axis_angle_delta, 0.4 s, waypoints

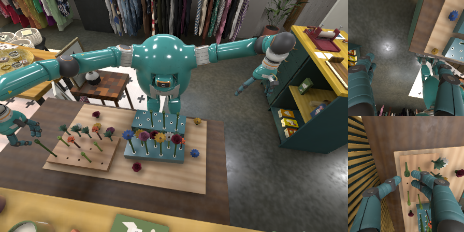R 565 -561 221, 0 0 -100, -97 23 0, 21, tips 0 -19 146, 12 18 146, -12 19 147. L 427 395 323, 0 0 -100, 0 -100 0, 126, tips 0 75 145, 12 -74 147, -12 -74 147. Base. Camera 933 -30 823, -61 8 -79, 7 100 5

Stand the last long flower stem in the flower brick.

right position: 0.0 -0.3 -2.6; rotation: -0.37 -0.86 -0.35 0.2; gripper: 0.6; thumb: 0.0 0.9 0.0; index: 0.0 -0.7 0.0; middle: 0.0 -0.8 0.0
left position: -0.1 -0.1 0.1
base: 0.0 0.0 0.0
